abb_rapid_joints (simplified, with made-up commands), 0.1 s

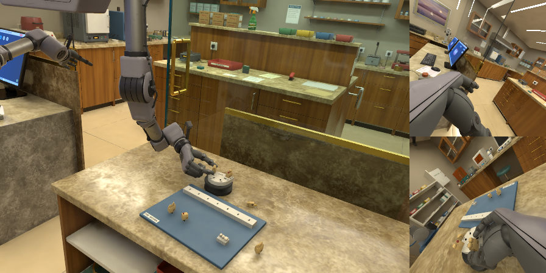R joints -11 4 52 -43 -96 -122, 101 -486 60, -3 -96 -28, -98 9 -20, 16, tips 15 24 125, 22 68 125, 5 43 73, -11 40 65, -27 38 59. L joints -28 10 132 156 41 -75, 422 217 310, 80 -37 -47, -43 -90 -3, 96, tips 15 12 123, 26 -105 124, 5 -106 125, -16 -106 122, -40 -102 103. Torso joints 727. Base. Camera -833 -629 580, 91 17 -39, 22 -97 9
T_ROB_R: MoveAbsJ [-11.3,3.9,51.6,-43.1,-95.8,-122.1], v10, fine, tool0;
T_ROB_R: g_MoveTo 16.4;
T_ROB_R: Set_thumb [14.8,24.2,124.8];
T_ROB_R: Set_index [22.3,67.9,125.3];
T_ROB_R: Set_middle [5.0,43.3,73.4];
T_ROB_R: Set_ring [-11.3,40.3,65.2];
T_ROB_R: Set_little [-27.1,37.7,58.8];
T_ROB_L: MoveAbsJ [-27.9,9.9,132.1,156.3,41.2,-75.2], v10, fine, tool0;
T_ROB_L: g_MoveTo 96.0;
T_ROB_L: Set_thumb [15.0,12.0,123.1];
T_ROB_L: Set_index [25.9,-105.4,124.4];
T_ROB_L: Set_middle [5.0,-106.2,125.3];
T_ROB_L: Set_ring [-16.1,-106.4,121.7];
T_ROB_L: Set_little [-39.7,-102.0,103.2];
Set_torso [726.6];
Set_base [0.0,0.0,0.0];

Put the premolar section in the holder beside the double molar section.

T_ROB_R: MoveAbsJ [-12.7,3.7,54.9,-43.3,-97.4,-123.3], v150, fine, tool0;
T_ROB_R: g_MoveTo 16.5;
T_ROB_R: Set_thumb [15.0,24.3,124.8];
T_ROB_R: Set_index [22.3,68.5,126.1];
T_ROB_R: Set_middle [5.0,43.3,74.4];
T_ROB_R: Set_ring [-11.3,40.3,66.2];
T_ROB_R: Set_little [-27.3,37.7,59.2];
Set_base [0.0,0.1,0.0];
